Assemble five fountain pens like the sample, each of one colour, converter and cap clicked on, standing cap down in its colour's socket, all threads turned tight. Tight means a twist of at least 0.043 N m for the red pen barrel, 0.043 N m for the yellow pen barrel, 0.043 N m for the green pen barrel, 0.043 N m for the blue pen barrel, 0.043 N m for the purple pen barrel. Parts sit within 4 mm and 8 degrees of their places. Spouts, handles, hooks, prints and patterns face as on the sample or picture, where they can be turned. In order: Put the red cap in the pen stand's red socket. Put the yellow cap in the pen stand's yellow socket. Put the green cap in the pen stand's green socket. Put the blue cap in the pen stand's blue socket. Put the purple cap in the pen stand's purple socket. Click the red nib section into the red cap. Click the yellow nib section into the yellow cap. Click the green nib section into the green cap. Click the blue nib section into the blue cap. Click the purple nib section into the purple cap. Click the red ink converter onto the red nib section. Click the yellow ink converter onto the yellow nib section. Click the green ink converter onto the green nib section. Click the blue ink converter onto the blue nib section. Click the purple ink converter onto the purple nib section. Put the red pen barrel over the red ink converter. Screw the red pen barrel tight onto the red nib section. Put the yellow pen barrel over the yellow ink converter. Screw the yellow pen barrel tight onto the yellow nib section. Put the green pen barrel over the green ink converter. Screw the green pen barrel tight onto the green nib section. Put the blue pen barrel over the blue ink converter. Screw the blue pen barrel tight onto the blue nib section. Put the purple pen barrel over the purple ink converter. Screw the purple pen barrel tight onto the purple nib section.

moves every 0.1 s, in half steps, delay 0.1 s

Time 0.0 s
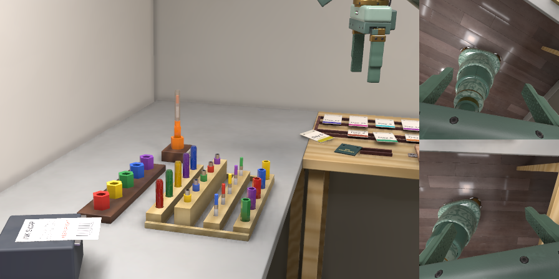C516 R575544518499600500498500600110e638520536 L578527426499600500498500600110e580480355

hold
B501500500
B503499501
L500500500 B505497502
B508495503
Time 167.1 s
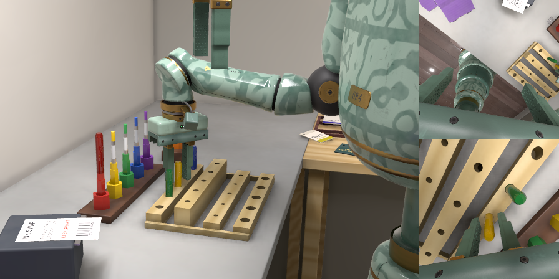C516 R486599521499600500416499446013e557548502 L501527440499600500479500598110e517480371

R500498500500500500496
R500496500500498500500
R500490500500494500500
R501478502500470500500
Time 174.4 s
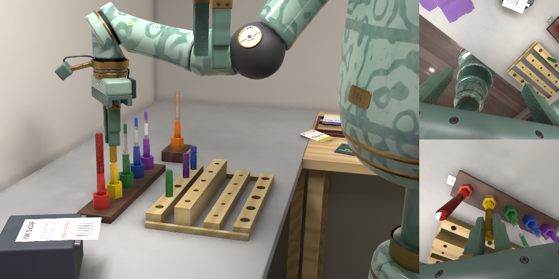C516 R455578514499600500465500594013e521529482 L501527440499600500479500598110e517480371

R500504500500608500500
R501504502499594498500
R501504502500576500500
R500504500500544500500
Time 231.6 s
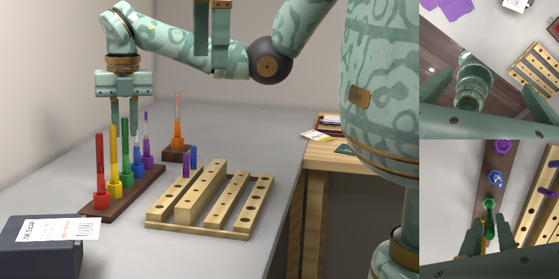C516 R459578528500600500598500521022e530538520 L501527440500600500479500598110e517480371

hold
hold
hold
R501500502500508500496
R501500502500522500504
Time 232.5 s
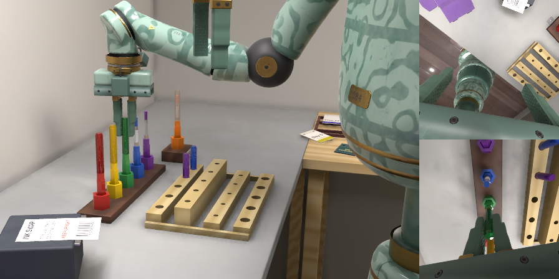C516 R459578529499600499599501485013e529538515 L501527440499600500479500598110e517480371

R502502499499606498500
R502502499502606499500
R502504499502608499500
R502504499501608497500
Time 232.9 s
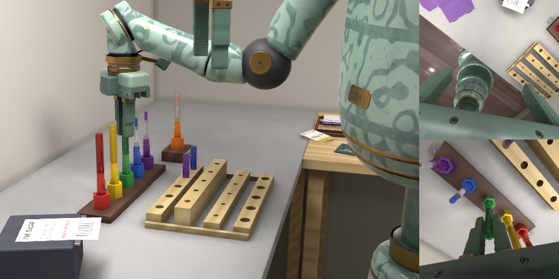C516 R459578528499600500550500414013e526537502 L501527440499600500479500598110e517480371

R502506499499606498500
R502506499499606498500
R502506499501606497500e490490476
R500506500501608497500
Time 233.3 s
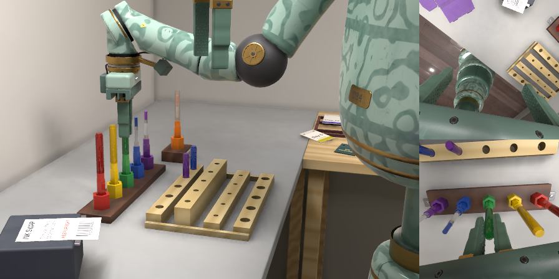C516 R459578528499600499473499404013e523534495 L501527440499600500479500598110e517480371

R500506500499608498500
R502506499500606500500
R500506500502606499500
R500506500501606497500
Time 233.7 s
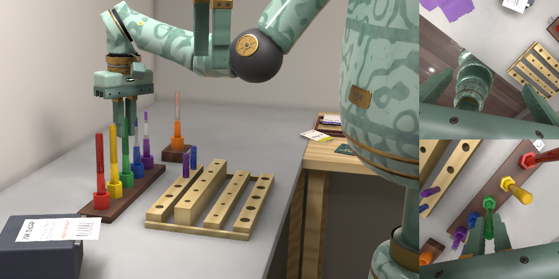C516 R459578528499600499413499452013e521531490 L501527440499600500479500598110e517480371

R500506500499608498500
R500506500500608500500
R500506500501606497500
R500506500501606497500e495494496
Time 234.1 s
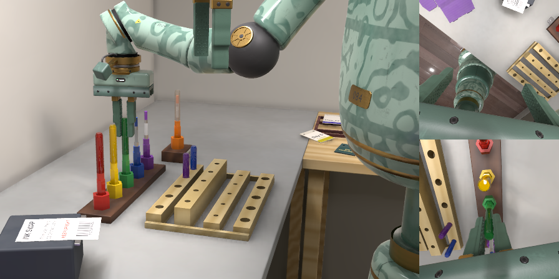C516 R459578528499600499402499519013e519529488 L501527440499600500479500598110e517480371

R501506502499608498500
R501506502500608500500
R501506502502606499500
R501506502501606497500
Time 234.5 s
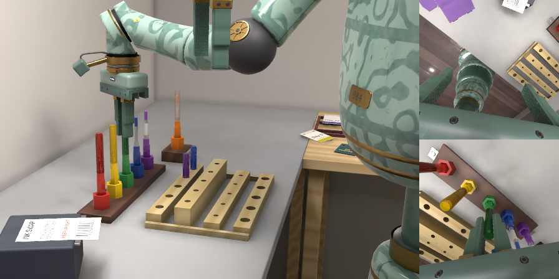C516 R459578528499600500453500589013e517527485 L501527440499600500479500598110e517480371

R501506502499606498500
R500506500500608500500
R500506500500600500500
R500504500500586500500
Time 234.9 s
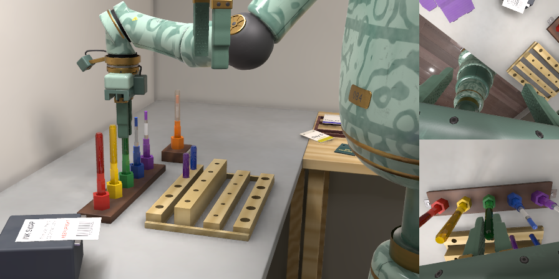C516 R459578529500600500520500598014e516525484 L501527440499600500479500598110e517480371

R501504502500558500500
R501504502500526500500
R501502502498508501500
hold
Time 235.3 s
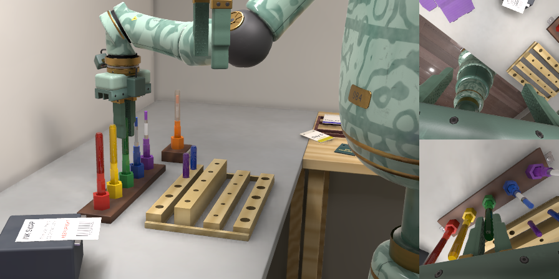C516 R459579529500600500560500580013e516524483 L501527440499600500479500598110e517480371

R500502500
R500502500500492500500
R500500500500478500500
R500500500500476500500
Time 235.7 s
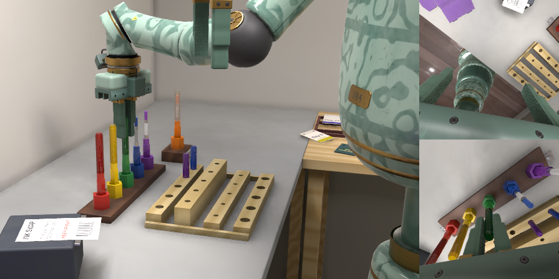C516 R459579528500600499557501582013e516524483 L501527440499600500479500598110e517480371

R498500501500486500500
hold
hold
hold
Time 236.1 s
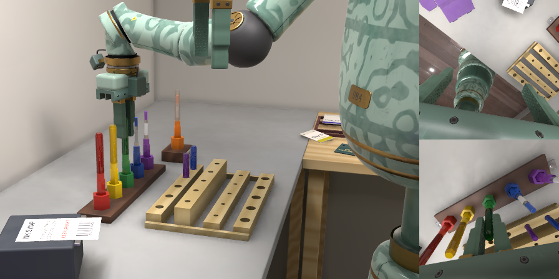C516 R459579529500600499550501587013e515524483 L501527440499600500479500598110e517480371

R501500502500500500515
hold
hold
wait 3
R502492499500498500500
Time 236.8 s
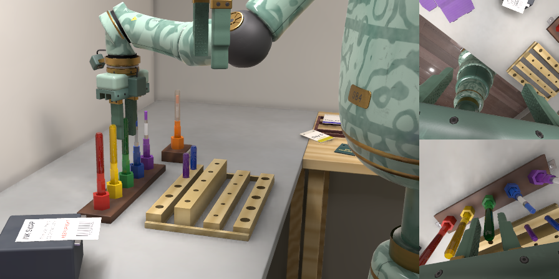C516 R459579529500600499550501587028e515524483 L501527440499600500479500598110e517480371

R502480499500494500500
R499460498500478500500
R500436500501450502500
R515434510501430502500
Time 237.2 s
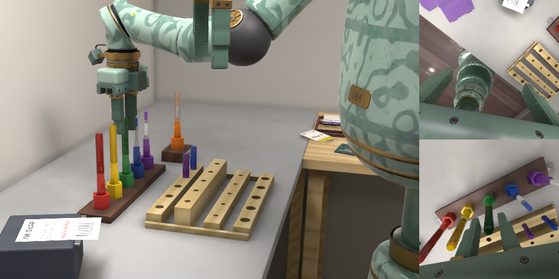C516 R459573529500600500539501592028e514522481 L501527440500600500479500598110e517480371

R542450524500424500500
R569480538499422498500
R583514546499422498500
R587540549500422500500
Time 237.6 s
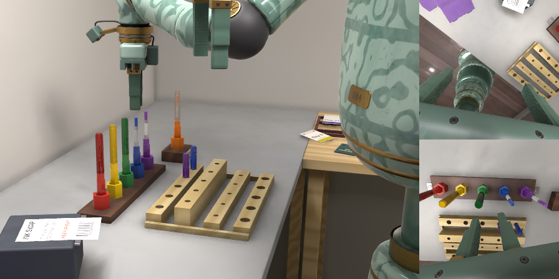C516 R469565535499600500484500599028e515522479 L501527440500600500479500598110e517480371

R587550549500424500500
R583556546502424499500e543548521
R579562544502422499500
R562570535500422500500
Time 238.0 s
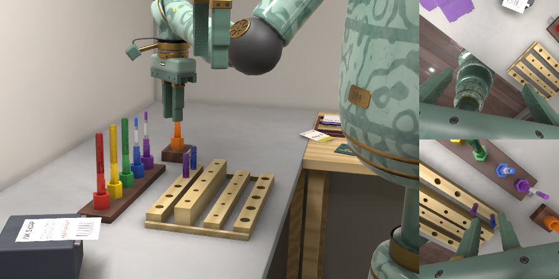C516 R487576545499600500433500574028e524531483 L501527440500600500479500598110e517480371

R535578521500424500500
R514578508500424500500
R504568502501424502500
R502550499501432502500
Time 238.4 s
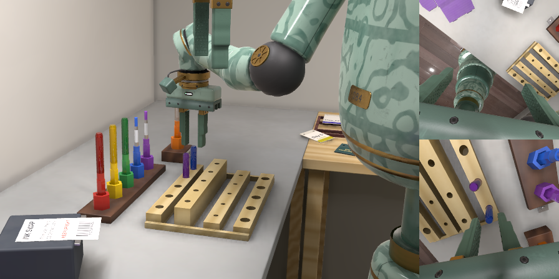C516 R493591549500600499406500533028e531537487 L501527440499600500479500598110e517480371

R501534497501446502500
R499518498501466502500
R500506500
R500500500500498500500
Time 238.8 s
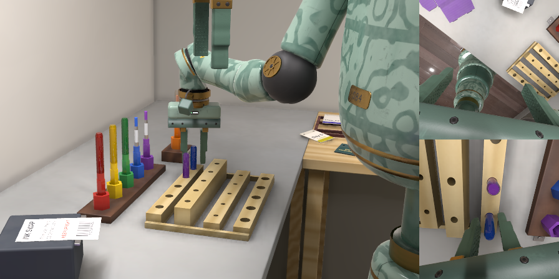C516 R493599549499600500400499492028e536541490 L501527440499600500479500598110e517480371

hold
hold
R500498500500500500482
hold
hold
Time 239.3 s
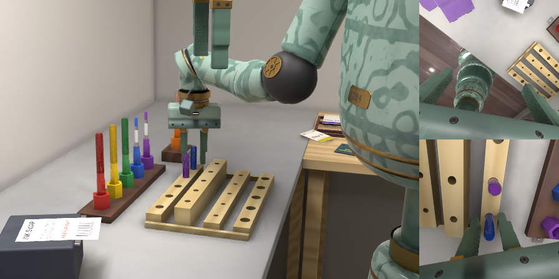C516 R493599549499600500400499492013e536541490 L501527440499600500479500598110e517480371

R500500500500500500496
R500496500500498500500
R502490499500494500500
R502480499500470500500
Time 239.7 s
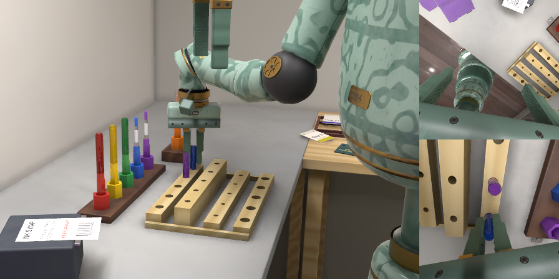C516 R493598549499600500400499491013e536541490 L501527440499600500479500598110e517480371

R503468501500432500500
R498454501500406500500
R496444500500398500500
R485438497500396500500e519512540
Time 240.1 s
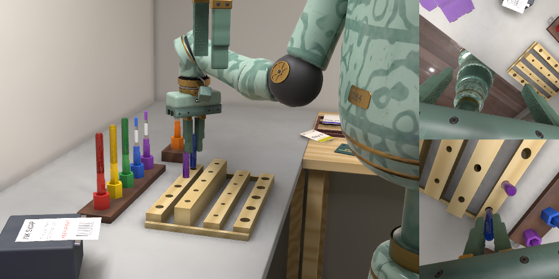C516 R493590549499600501419500442013e539542492 L501527440500600500479500598110e517480371

R471436494497394499500
R461438493497394499500
R454442492498396501500e473492537
R447444492500396500500e434472490
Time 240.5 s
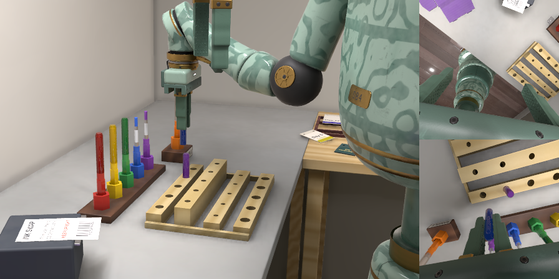C516 R486577547500600501483500402013e541544502 L501527440500600500479500598110e517480371

R444446491500396500500e402446448
R445450488500394500500e399432439
R449456488500394500500e414430448
R460468491502412499500e441448467
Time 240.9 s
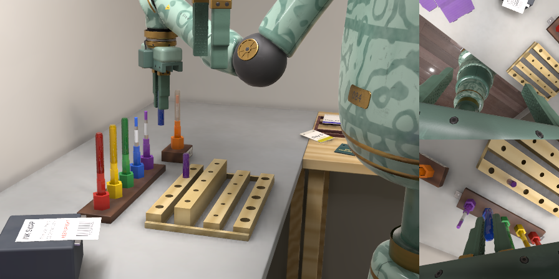C516 R475566545499600500556500417013e524534495 L501527440499600500479500598110e517480371

R476482495502446499500
R489490497500470500500
R493492500500478500500
R493494500500478500500
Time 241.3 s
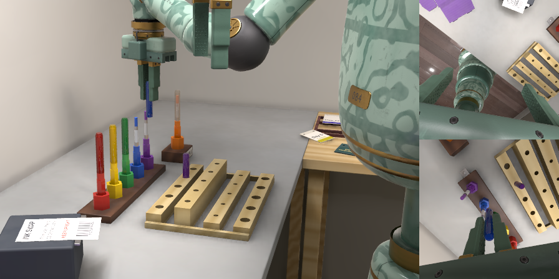C516 R470563544499600500583501444013e515527490 L501527440499600500479500598110e517480371

R493496500500478500500
R493492504500480500500e475468482
R495490508501482502500e434400443
R495492503500480500500e409340433
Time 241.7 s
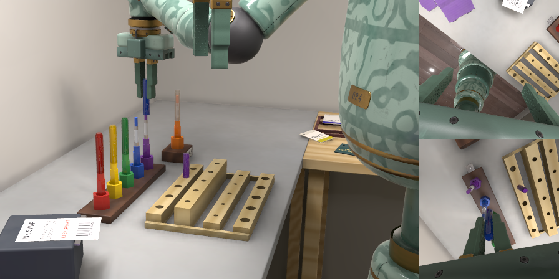C516 R468561546499600500591501459013e508517485 L501527440499600500479500598110e517480371

R493496492502476499500e416312456
R492496491503472498500e431298497
R490494492502470499500e450306534
R488494491500468500500e472340558
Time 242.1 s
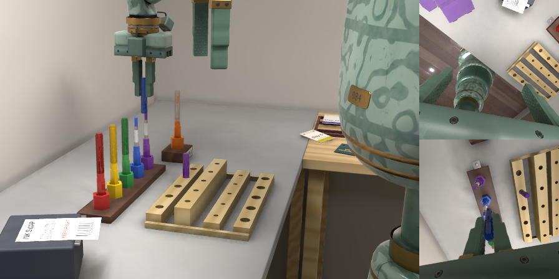C516 R467561545499600500597501475013e495487481 L501527440500600500479500598110e517480371

R489494493500468500500e487378568
R490494494500468500500e496410568 Le500502500
R491494496500468500500e500436560
R492496498500466500500e505446560
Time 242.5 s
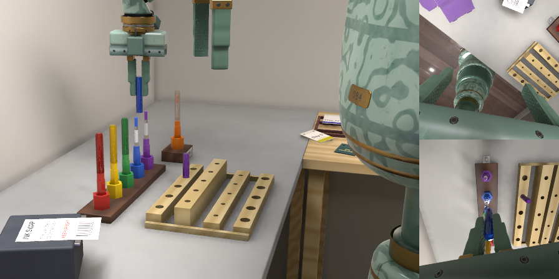C516 R465560544499600500600501499013e491459494 L501527440500600500479500598110e517481371

R492500498500458500500e508452572
R490500499501460497500e508466558
R493498500501478497500e505486527
hold
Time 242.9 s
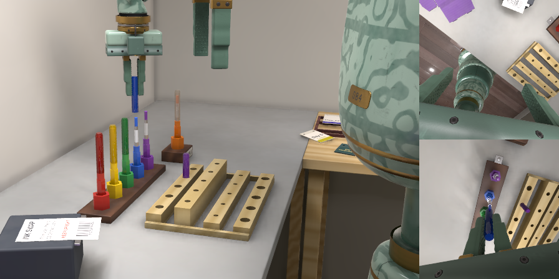C516 R462560543500600501596500527013e492449508 L501527440499600500479500598110e517481371

hold
R503500501
hold
hold
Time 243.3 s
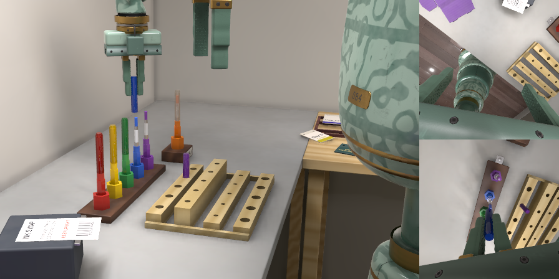C516 R463560543500600501596499527013e492449508 L501527440499600500479500598110e517481371

hold
hold
hold
R504500500499516503500
R506502499499530503500
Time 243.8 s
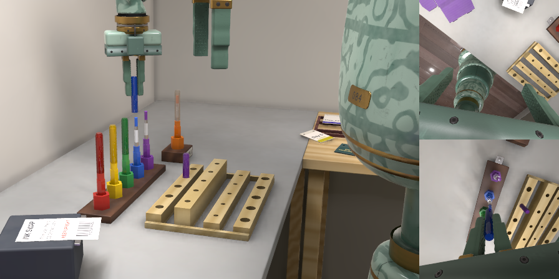C516 R463560543500600500598500522013e492449508 L501527440500600500479500598110e517481371

R504502500498536501500
R503500501500536500500
R500498500500530500500
R500500500500522500500
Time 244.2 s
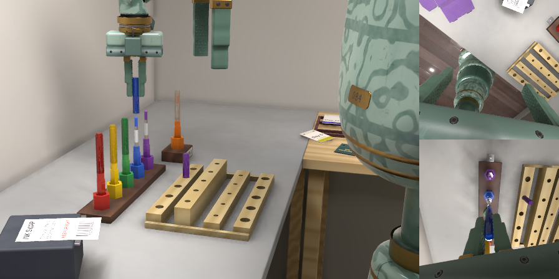C516 R463561543500600500600500497013e492450506 L501527440500600500479500598110e517481371

R502500499500512500500
hold
hold
hold
R500506500
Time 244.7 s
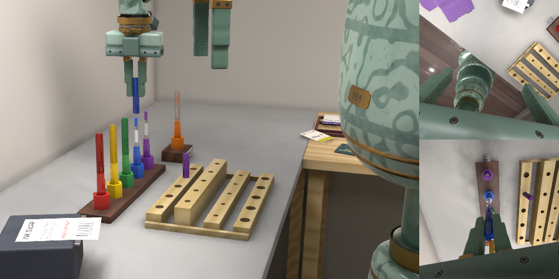C516 R463561543500600500600500492013e492451505 L501527440499600500479500598110e517481371

R500512500
R500518500
R500520500
R500528500
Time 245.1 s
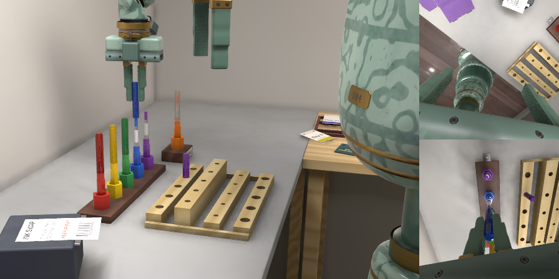C516 R463564543500600500600500492013e491454506 L501527440499600500479500598110e517481371

R500536500
R500540500e493536504
R500538500e495538499
R503530501e496530498
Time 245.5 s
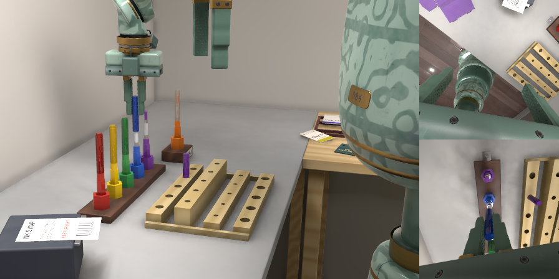C516 R463572543500600500600500492013e490459507 L501527440499600500479500598110e517481371

R502522499e497524502
R502516499e498516501
R500510500e499510503
R500508500e499508503
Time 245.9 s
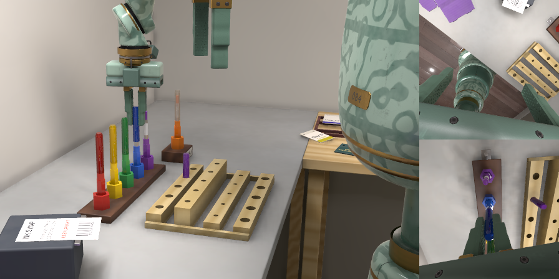C516 R463577543500600500600500492013e489464507 L501527440499600500479500598110e517481371

R500506500e499510498
R503504501
hold
hold
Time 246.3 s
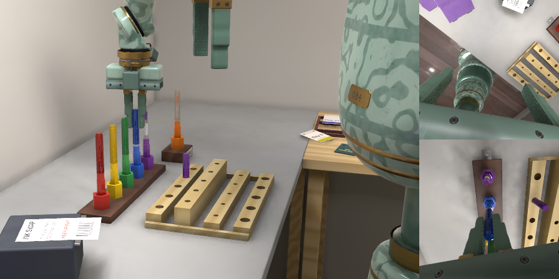C516 R463578543500600500600500492013e489466507 L501527440500600500479500598110e517480371

hold
R500504500500516500500
R502510499500536500500e498526478
R503508501500564500500e500548449
R504508500500590500500e505568430
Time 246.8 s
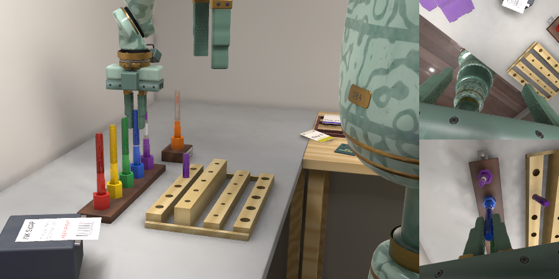C516 R463578543499600500596501474013e489470502 L501527440499600500479500598110e517481371

R502508499500604500500e513580427
R501508497500606500500e513564451
R501508497500604500500e509538476
R502508499500606500500e504524491
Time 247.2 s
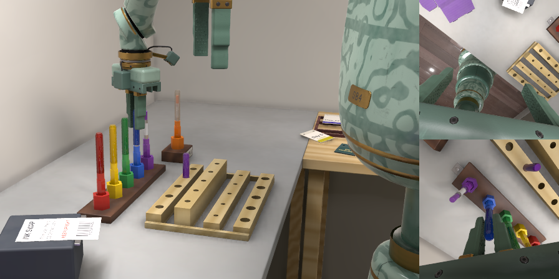C516 R463578543499600500553501415013e492482491 L501527440499600500479500598110e517481371

R502508499500606500500
R502508499500606500500
R502508499500606500500
R500508500500606500500
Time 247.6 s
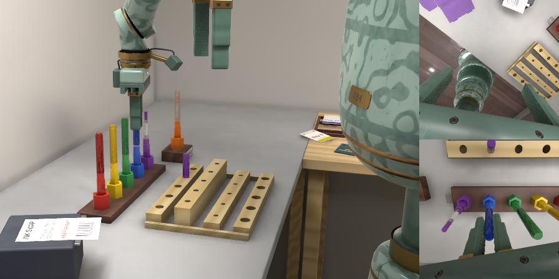C516 R463578543499600500488500401013e492484489 L501527440499600500479500598110e517481371

R500508500500606500500
R500508500500606500500
R500508500500606500500e503512498
R500508500500606500500
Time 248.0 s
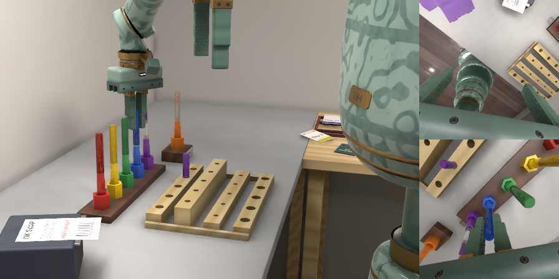C516 R463578543499600500416500446013e494488488 L501527440499600500479500598110e517481371

R500508500500606500500
R500508500500606500500
R500508500500606500500
R500508500500606500500e503512498
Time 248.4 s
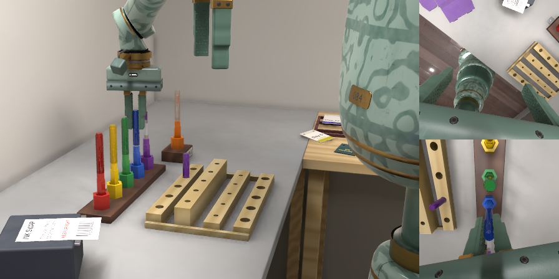C516 R463578543499600500401499511013e494490487 L501527440499600500479500598110e517481371

R500508500500606500500e503510498
R500508500500608500500e505512497
R500508500500606500500
R500506500500606500500
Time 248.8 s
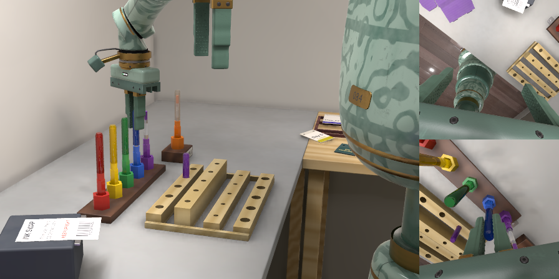C516 R463578543499600500437499578013e495492486 L501527440499600500479500598110e517481371

R500506500500606500500
R500506500500606500500
R500506500500606500500e503508501
R501506502500606500500
